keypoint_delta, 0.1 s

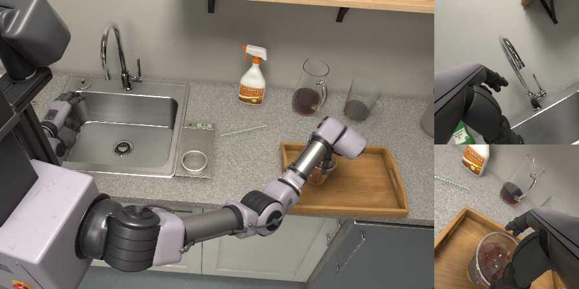R 393 948 754, -1 100 0, 14 0 99, 96, tips 15 -12 123, 26 106 124, 5 106 125, -11 40 66, -27 37 60. L -439 928 901, 25 71 66, -8 70 -71, 96, tips 15 12 123, 26 -105 124, 5 -106 125, -16 -106 122, -40 -102 103. Base. Camera 1083, 3 77 64, 100 -4 0

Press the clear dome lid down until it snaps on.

R500506500500500500500500500t500500500i500500500m500500500r500500501l500500501 L500500500 B500500500
